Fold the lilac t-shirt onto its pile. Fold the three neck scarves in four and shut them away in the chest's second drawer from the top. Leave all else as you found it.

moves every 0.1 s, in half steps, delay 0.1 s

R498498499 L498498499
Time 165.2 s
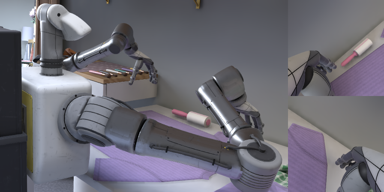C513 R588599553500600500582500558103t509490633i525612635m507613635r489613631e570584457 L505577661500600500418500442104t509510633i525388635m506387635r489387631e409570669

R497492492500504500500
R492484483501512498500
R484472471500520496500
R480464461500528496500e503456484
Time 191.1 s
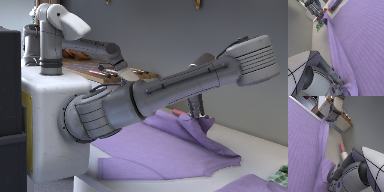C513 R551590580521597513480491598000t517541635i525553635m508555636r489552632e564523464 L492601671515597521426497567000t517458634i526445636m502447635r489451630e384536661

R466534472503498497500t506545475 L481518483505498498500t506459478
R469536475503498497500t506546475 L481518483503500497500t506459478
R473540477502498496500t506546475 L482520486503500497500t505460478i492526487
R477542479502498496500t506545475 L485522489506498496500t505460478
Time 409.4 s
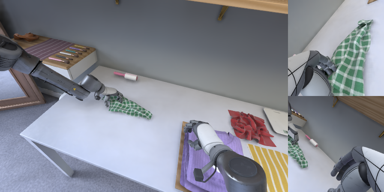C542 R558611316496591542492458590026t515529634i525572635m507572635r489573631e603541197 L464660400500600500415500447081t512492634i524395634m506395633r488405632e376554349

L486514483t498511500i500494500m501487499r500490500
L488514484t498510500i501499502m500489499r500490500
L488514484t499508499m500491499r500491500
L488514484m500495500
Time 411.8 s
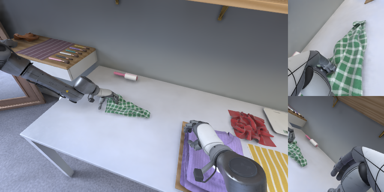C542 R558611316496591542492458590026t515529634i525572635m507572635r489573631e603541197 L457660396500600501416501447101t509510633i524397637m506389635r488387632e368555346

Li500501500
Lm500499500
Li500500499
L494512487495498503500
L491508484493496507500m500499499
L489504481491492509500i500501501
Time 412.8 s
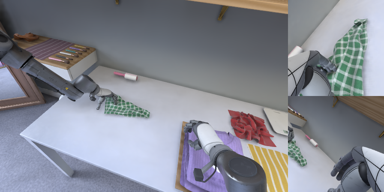C542 R558611316496591542492458590026t515529634i525572635m507572635r489573631e603541197 L455657392494600495421492439102t509510633i524396637m507387635r488387632e372546348

L494504467491484509500i500493499
L494504470491484509500i500495499
L494506467493484507500
L496504466493484507500
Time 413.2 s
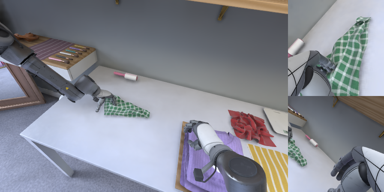C542 R558611316496591542492458590026t515529634i525572635m507572635r489573631e603541197 L455656387490599489430485430104t509510633i524388635m506387635r488387632e375541349

L494504465493484507500
L494504465495484506500
L496504466495484506500
L494504467493484505500
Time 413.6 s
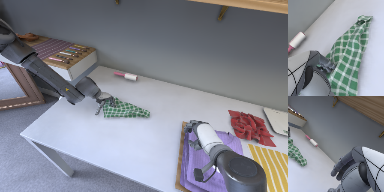C542 R558611316496591542492458590026t515529634i525572635m507572635r489573631e603541197 L456655381489598485440481422104t509510633i524388635m506387635r488387632e377539350

L494502467493484505500
L493502466495484506500
L494504465496484505500
L496504463495484503500
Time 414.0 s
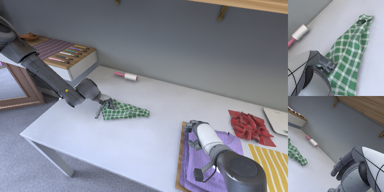C542 R558611316496591542492458590026t515529634i525572635m507572635r489573631e603541197 L456654375489597480451477416104t509510633i524388635m506387635r488387632e379538350

L494506465495484503500
L494506465498486504500e546510509
L494504465498486504500e547514508
L494504465497484502500e542516507
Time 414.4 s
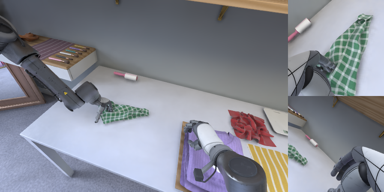C542 R558611316496591542492458590026t515529634i525572635m507572635r489573631e603541197 L456654369490597477462475411104t509510633i524388635m506387635r488387632e380538350

L493506463497484502500e542516507
L494504465497488502500
L493506463498492501500
L492508464500494503500
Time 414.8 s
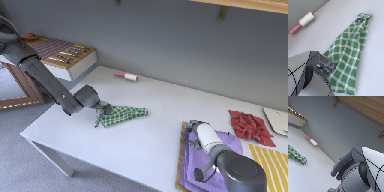C542 R558611316496591542492458590026t515529634i525572635m507572635r489573631e603541197 L457654362493596474472473408104t509510633i524388635m506387635r488387632e381539350

L490508465500496503500
L492508464498496501500
L492508464498496501500
L492508464498496501500
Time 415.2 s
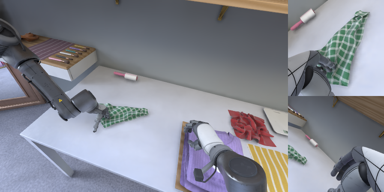C542 R558611316496591542492458590026t515529634i525572635m507572635r489573631e603541197 L456654355494596473476473407104t509510633i524388635m506387635r488387632e380541350

L492508464501496502500
L488504466e525508504
L486498473503500500500
L484490482503502500500
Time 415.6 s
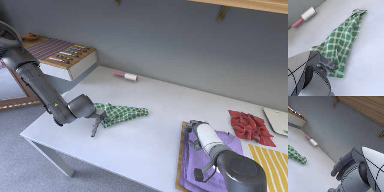C542 R558611316496591542492458590026t515529634i525572635m507572635r489573631e603541197 L455654349494596474478474406104t509510633i524388635m506387635r488387632e380543350

L481484487504506499500
L479478491507508500500
L479478491507508500500
L479480491507506500500
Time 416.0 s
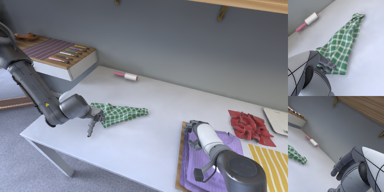C542 R557611316496591542492458590026t515529634i525572635m507572635r489573631e603541197 L452649347495598479474478406104t509510633i524388635m506387635r488387632e376542349

L479480488507506500500
L479480491504506499500e500480497
L479480491504506499500
L481482491506506501500
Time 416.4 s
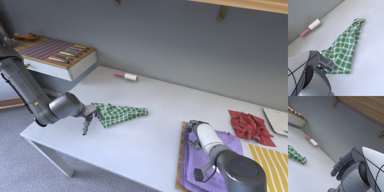C542 R558611316496591542492458590026t515529634i525572635m507572635r489573631e603541197 L448643346496599484470483406104t509510633i524388635m506387635r488387632e371538348

L486490490506506501500
L490498493
hold
hold
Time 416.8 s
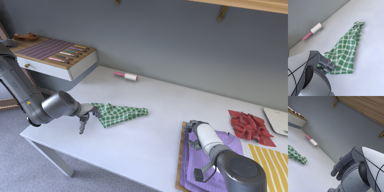C542 R558611316496591542492458590026t515529634i525572635m507572635r489573631e603541197 L446640346496599487467486407104t509510633i524388635m506387635r488387632e367536346

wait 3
L495508493
hold
L495508496
hold
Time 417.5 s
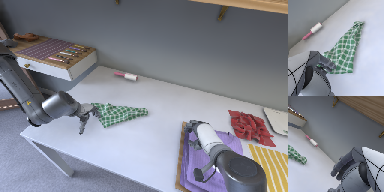C542 R558611316496591542492458590026t515529634i525572635m507572635r489573631e603541197 L446640346496599487467486407104t509510633i524388635m506387635r488387632e367536346

hold
R494508502497500500500t500501500 L496506498500504500500t501495501i500504501m500504501r500503500
R480512519494498499500 L497506502500508500500t501492501i500508501m500507501r500506500
R464516536494496499500 L499508508500512503500t502490500i500510500m500510500r500509500
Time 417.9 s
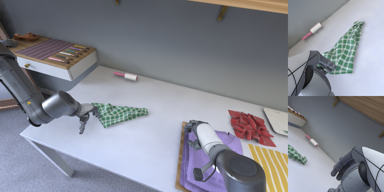C542 R556612318496592540491460591026t515530634i525572635m507572635r489573631e604544201 L446641346496599487465486407101t509507634i524390636m506389635r488389632e366536346

R455520547492496499500r500499500 L501510512500514503500t502490500i500510500m500510500r500510500
R450522550488496496500t500499500 L502510513500516500500t502490500i501510500m500510500r500510500
R449522549488496496500 L500508514500516500500t502490500i501510500m500511500r500510500
R447522550488496496500 L499508513498516501500t502489500i500510500m500511500r500510500
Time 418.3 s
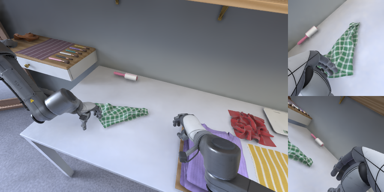C542 R548616327496594534488466593025t515530634i525572635m507572635r489572631e606552214 L447641349494599487457486411077t511495634i525403636m506401635r488400632e366535346

R449522549489496498500 L498508511500516503500t502489500i500510500m500511500r500511500
R449522549489496498500e476526632 L501508512501516502500t502490500i500511500m500510500r500511500e517506507
R450522550488496496500 L501508512500516500500t501491501i500511500m500511500r500511500e515510507
R448522552489494495500 L499510513498516501500t501491501i500511500m500511500r500510500e519506509
